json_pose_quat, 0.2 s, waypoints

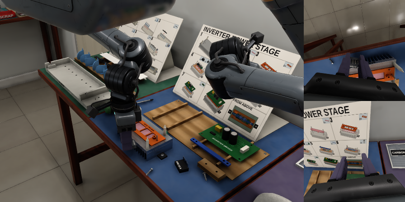R 473 -101 206, 76 0 -65, 0 -100 0, 42. L 150 98 58, 1 0 -100, 55 84 0, 25. Base. Camera -281 -431 601, 62 60 -51, 70 -72 -1
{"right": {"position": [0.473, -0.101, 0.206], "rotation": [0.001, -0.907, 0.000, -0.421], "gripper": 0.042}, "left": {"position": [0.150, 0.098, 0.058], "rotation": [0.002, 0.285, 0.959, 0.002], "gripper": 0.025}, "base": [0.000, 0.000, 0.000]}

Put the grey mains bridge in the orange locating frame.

{"right": {"position": [0.474, -0.100, 0.206], "rotation": [0.001, -0.907, -0.002, -0.421], "gripper": 0.043}, "left": {"position": [0.155, 0.097, 0.089], "rotation": [0.001, 0.337, 0.941, 0.003], "gripper": 0.021}, "base": [0.000, 0.000, 0.001]}
